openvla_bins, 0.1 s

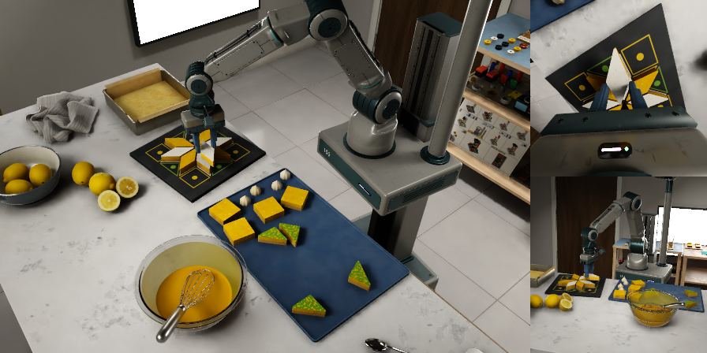R -170 -87 1469, -1 74 67, -92 25 -29, 36. Base. Camera 1004, 1 -74 -67

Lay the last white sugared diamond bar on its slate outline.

120 118 142 128 128 128 79 128 128 128
